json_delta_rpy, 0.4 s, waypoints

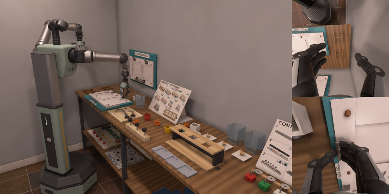R 492 -404 883, -6 5 -100, -84 54 8, 5, tips 0 -16 144, 23 7 146, 0 7 146, -23 8 146. L 578 190 1272, -1 0 -100, 63 77 -1, 76, tips 0 48 145, 23 -46 147, 0 -46 146, -23 -46 147. Base. Camera -1442 -1523 1619, 86 39 -32, 41 -91 0

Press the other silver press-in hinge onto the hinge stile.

{"right": {"position": {"x": -0.5, "y": 0.7, "z": -4.5}, "grip": 0.00, "thumb": {"thumb_x": 0.0, "thumb_y": 26.9, "thumb_z": -14.4}, "index": {"index_x": 0.0, "index_y": -17.8, "index_z": -8.9}, "middle": {"middle_x": 0.0, "middle_y": -15.7, "middle_z": -7.9}, "ring": {"ring_x": 0.0, "ring_y": -14.7, "ring_z": -6.9}}, "left": {"position": {"x": -0.7, "y": -0.1, "z": 0.3}, "grip": 0.61, "thumb": {"thumb_x": 0.0, "thumb_y": 0.1, "thumb_z": -0.1}, "index": {"index_x": 0.0, "index_y": -0.3, "index_z": 0.0}, "middle": {"middle_x": 0.0, "middle_y": -0.3, "middle_z": 0.0}, "ring": {"ring_x": 0.0, "ring_y": -0.3, "ring_z": 0.0}}}
